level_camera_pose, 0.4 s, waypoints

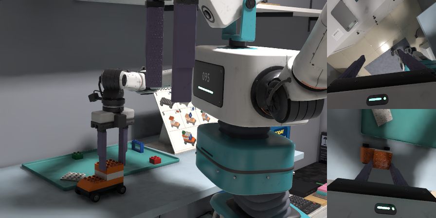R -146 413 1283, -1 100 1, 72 1 69, 62. L 6 79 606, 0 100 0, -27 0 96, 128. Base. Camera 507, 0 18 98, 100 -2 0
R463603571499600501572501569062 L501520401500600500473500596128 B500500500

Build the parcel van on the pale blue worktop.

R463603571500600501572500569052 L501520402500600500473500596128
